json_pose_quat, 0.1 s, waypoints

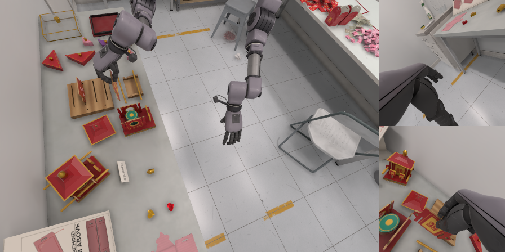R 439 -500 1002, 0 0 -100, 28 -96 0, 0, tips 15 41 125, 21 56 125, 5 55 125, -12 41 58, -27 38 53. L 609 -14 814, 0 0 -100, -100 0 0, 96, tips 15 12 123, 26 -105 124, 5 -106 125, -16 -106 122, -40 -102 103. Base. Camera 917 -295 1570, -41 13 -90, 9 99 10
{"right": {"position": [0.439, -0.500, 1.002], "rotation": [0.001, -0.990, -0.140, 0.002], "gripper": 0.000, "thumb": [0.015, 0.041, 0.125], "index": [0.021, 0.056, 0.125], "middle": [0.005, 0.055, 0.125], "ring": [-0.012, 0.041, 0.058], "little": [-0.027, 0.038, 0.053]}, "left": {"position": [0.609, -0.014, 0.814], "rotation": [0.001, -0.707, 0.707, 0.000], "gripper": 0.096, "thumb": [0.015, 0.012, 0.123], "index": [0.026, -0.105, 0.124], "middle": [0.005, -0.106, 0.125], "ring": [-0.016, -0.106, 0.122], "little": [-0.040, -0.102, 0.103]}, "base": [0.000, 0.000, 0.000]}

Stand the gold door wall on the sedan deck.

{"right": {"position": [0.505, -0.429, 0.993], "rotation": [0.000, -0.991, -0.130, 0.001], "thumb": [0.017, 0.053, 0.120], "index": [0.021, 0.050, 0.123], "middle": [0.005, 0.049, 0.123], "ring": [-0.012, 0.042, 0.056], "little": [-0.027, 0.039, 0.051]}, "left": {"rotation": [0.000, -0.707, 0.707, 0.000]}}
